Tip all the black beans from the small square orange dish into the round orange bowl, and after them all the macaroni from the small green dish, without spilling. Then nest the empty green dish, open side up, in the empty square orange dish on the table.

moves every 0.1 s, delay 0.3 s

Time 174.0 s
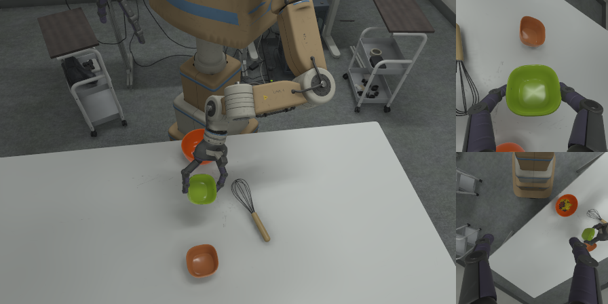C555 R431623437500600500580500440126t500426646i500574647e418545496 L483699358481583448411464474076t500549646i500456647e550643402

L500503487493499490500
L500502492494500493500
L500500496496500495500
L500499499
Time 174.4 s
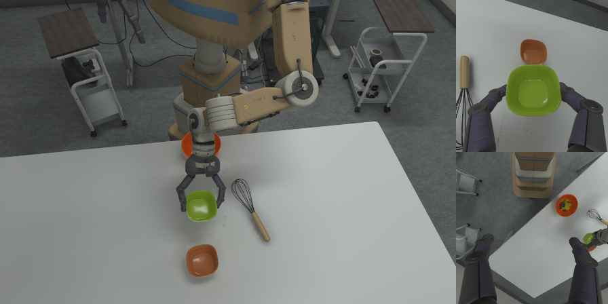C555 R431623437500600500580500440126t500426646i500574647e418545496 L483702348498578437405480477076t500549646i500456647e541642399

L500498501
hold
hold
hold
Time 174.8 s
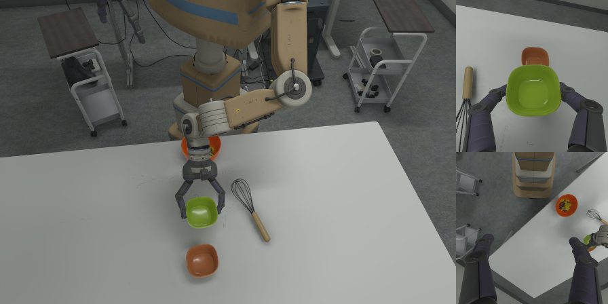C555 R431623437500600500580500440126t500426646i500574647e418545496 L483703346503575434404485478076t500549646i500456647e539641399

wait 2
L499497503
hold
L500498502
hold
